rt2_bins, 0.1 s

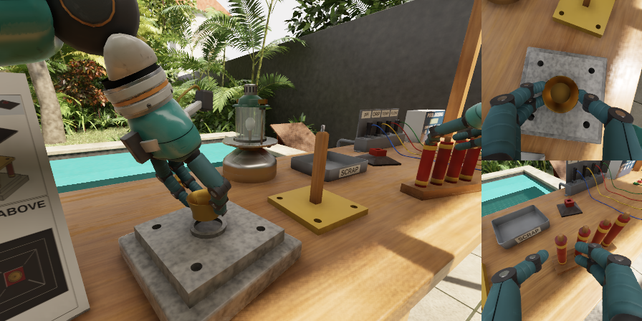R 537 -568 997, 78 -28 -56, -33 -94 1, 40, tips 0 -29 146, 12 28 147, -12 28 147. L 484 -40 947, 25 -37 -89, -83 -57 0, 42, tips 0 30 145, 12 -31 146, -12 -28 146. Base. Head -14 16. Camera 199 -23 1084, 93 -23 -28, -24 -97 0

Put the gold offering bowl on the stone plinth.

0 128 128 128 128 128 128 173 128 128 128 128 128 128 128 128 128 127 127 124 129 129 128 200 128 128 128 128 128 128 128 128 128 128 128 128 128 128
